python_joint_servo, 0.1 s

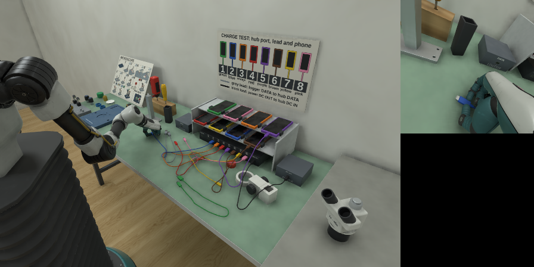R joints 17 11 71 -20 -62 74, 527 -399 745, 19 9 -98, 41 -91 0, 1, tips 18 34 106, 18 57 107, 6 43 71, -9 40 63, -21 39 57. Torso joints 359. Base. Camera -624 -554 1442, 85 -8 -52, -12 -99 -4
arm.servo_j([0.304, 0.199, 1.247, -0.347, -1.090, 1.298])
arm.gripper.move(0.001)
arm.move_thumb(0.018, 0.034, 0.106)
arm.move_index(0.018, 0.057, 0.107)
arm.move_middle(0.006, 0.043, 0.071)
arm.move_ring(-0.009, 0.040, 0.063)
arm.move_little(-0.021, 0.039, 0.057)
torso.move(0.359)
base.move(0.000, 0.000, 0.000)

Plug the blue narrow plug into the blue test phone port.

arm.servo_j([0.302, 0.203, 1.280, -0.338, -1.119, 1.285])
arm.gripper.move(0.000)
arm.move_thumb(0.018, 0.043, 0.102)
arm.move_index(0.020, 0.048, 0.103)
arm.move_middle(0.006, 0.043, 0.068)
arm.move_ring(-0.010, 0.040, 0.060)
arm.move_little(-0.020, 0.039, 0.055)
